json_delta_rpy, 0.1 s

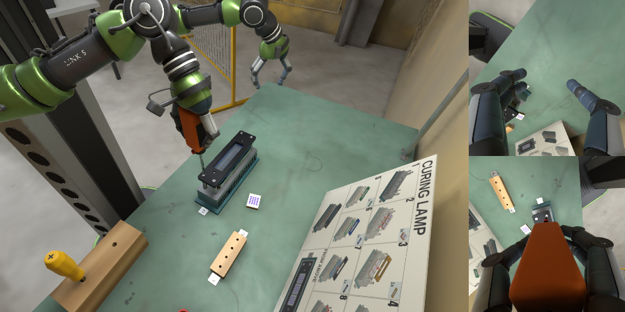R 388 -108 258, 0 2 -100, -85 52 1, 36, tips 0 -26 144, 12 27 146, -12 27 146. L 512 263 191, -2 -1 -100, 93 37 -2, 63, tips 0 40 145, 12 -39 146, -12 -39 146. Base. Camera 543 -471 622, -13 66 -74, 98 20 1

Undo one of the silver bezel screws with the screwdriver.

{"right": {"position": {"x": 0.0, "y": 0.0, "z": -4.0}, "grip": 0.17}}
